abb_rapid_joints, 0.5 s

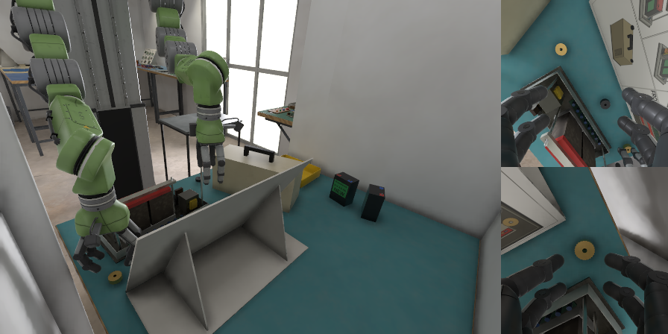R joints 8 29 12 40 151 96 -99, 592 -266 51, 0 0 -100, -46 -89 0, 44, tips 19 -30 146, 18 30 147, -18 29 147, -18 -30 147. L joints -21 24 41 30 141 116 -45, 591 6 182, 0 1 -100, 89 -46 0, 82, tips 19 49 146, 18 -49 146, -18 -49 146, -18 48 146. Torso joints 834. Base. Camera 1060 -357 494, -59 67 -45, 72 69 7
T_ROB_R: MoveAbsJ [7.6,29.2,11.8,39.6,150.7,96.4,-99.5], vmax, fine, tool0;
T_ROB_R: g_MoveTo 43.9;
T_ROB_R: Set_thumb [18.9,-29.7,146.2];
T_ROB_R: Set_index [18.4,30.2,146.7];
T_ROB_R: Set_middle [-18.4,29.5,146.8];
T_ROB_R: Set_ring [-18.4,-29.8,146.5];
T_ROB_L: MoveAbsJ [-20.8,24.1,40.5,29.8,141.1,115.7,-45.1], vmax, fine, tool0;
T_ROB_L: g_MoveTo 81.5;
T_ROB_L: Set_thumb [18.7,48.8,146.4];
T_ROB_L: Set_index [18.4,-48.7,146.3];
T_ROB_L: Set_middle [-18.4,-48.7,146.4];
T_ROB_L: Set_ring [-18.4,48.3,146.3];
Set_torso [834.4];
Set_base [0.0,0.0,0.0];

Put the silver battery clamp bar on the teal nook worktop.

T_ROB_R: MoveAbsJ [7.6,28.7,12.1,39.9,150.6,96.7,-99.6], vmax, fine, tool0;
T_ROB_R: Set_thumb [18.9,-30.4,146.6];
T_ROB_R: Set_index [18.4,29.9,146.8];
T_ROB_R: Set_middle [-18.4,29.7,146.9];
T_ROB_R: Set_ring [-18.4,-29.9,146.4];
T_ROB_L: MoveAbsJ [-23.6,41.8,18.5,23.8,148.4,101.1,-26.0], vmax, fine, tool0;
T_ROB_L: g_MoveTo 82.1;
T_ROB_L: Set_thumb [18.7,49.7,146.5];
T_ROB_L: Set_index [18.4,-48.9,146.3];
T_ROB_L: Set_middle [-18.4,-48.3,146.3];
T_ROB_L: Set_ring [-18.4,48.3,146.4];
Set_base [0.1,0.0,0.0];
